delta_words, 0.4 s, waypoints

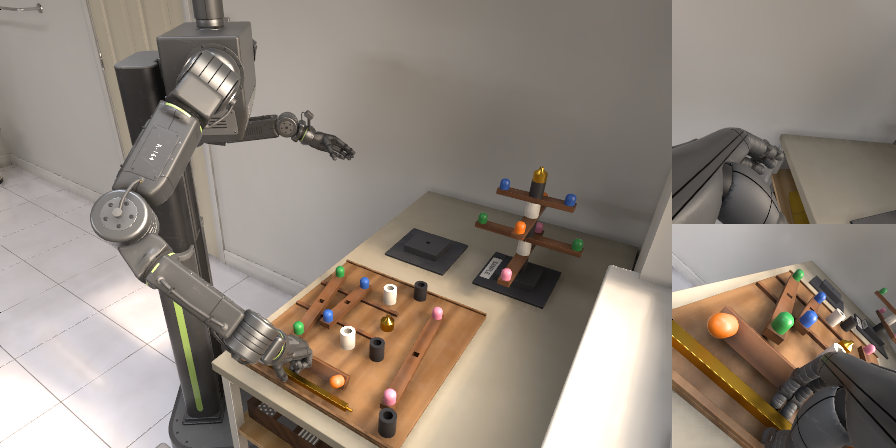R -97 722 680, 0 100 0, 59 0 81, 17, tips 13 25 104, 20 55 105, 5 54 105, -8 34 56, -18 33 51. L 21 542 1415, 65 51 -57, -58 -15 -80, 81, tips 13 10 103, 18 -89 104, 3 -90 105, -11 -90 102, -24 -88 86. Base. Camera 742, 0 49 87, 100 1 0

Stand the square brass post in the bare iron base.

R right 1 up 2 tipaway 0 close 5t500504500i500494500m500501499r500501500l501500499 L near 1 tipaway 0 B500500500
